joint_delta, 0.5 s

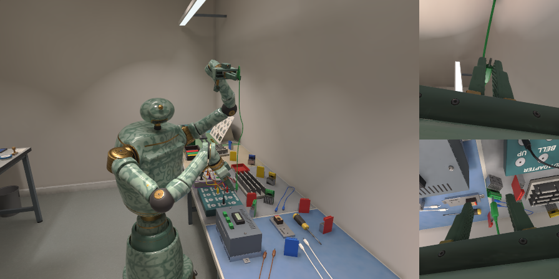R joints 83 14 -60 107 100 -115 68, 505 36 194, 31 37 -87, -77 64 0, 50. L joints 134 31 -49 93 102 -98 68, 498 102 685, 85 -49 -17, 50 87 1, 11. Torso joints 253. Base. Camera 990 -903 730, -51 81 -28, 85 53 -1

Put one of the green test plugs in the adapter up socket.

R491463499444469520465487 L500500500500500500500489 B500500500
